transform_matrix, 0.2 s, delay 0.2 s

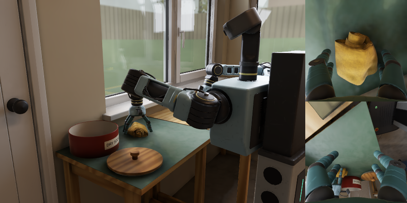R 365 -136 121, 10 36 -93, -96 29 1, 80, tips 18 -48 131, 19 48 131, -19 48 131, -19 -48 131. L 572 103 26, 0 0 -100, 46 89 0, 112, tips 18 66 131, 19 -66 131, -19 -66 131, -19 66 131. Base. Camera -380 834 466, 73 -64 -24, -66 -75 -1
right matrix: -0.268 -0.958 0.100 0.365 -0.889 0.285 0.357 -0.136 -0.370 0.007 -0.929 0.121; gripper: 0.080; thumb: 0.018 -0.048 0.131; index: 0.019 0.048 0.131; middle: -0.019 0.048 0.131; ring: -0.019 -0.048 0.131
left matrix: -0.889 0.458 -0.004 0.572 0.458 0.889 0.005 0.103 0.005 0.003 -1.000 0.026; gripper: 0.112; thumb: 0.018 0.066 0.131; index: 0.019 -0.066 0.131; middle: -0.019 -0.066 0.131; ring: -0.019 0.066 0.131
base: 0.000 0.000 0.000

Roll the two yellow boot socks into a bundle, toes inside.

right matrix: -0.268 -0.958 0.099 0.365 -0.889 0.285 0.358 -0.136 -0.371 0.007 -0.929 0.121; gripper: 0.081; thumb: 0.018 -0.049 0.131; index: 0.019 0.049 0.131; middle: -0.019 0.049 0.131
left matrix: -0.889 0.458 -0.002 0.572 0.458 0.889 0.005 0.103 0.004 0.003 -1.000 0.015; gripper: 0.110; thumb: 0.018 0.062 0.132; index: 0.019 -0.060 0.133; middle: -0.019 -0.060 0.133; ring: -0.019 0.060 0.133
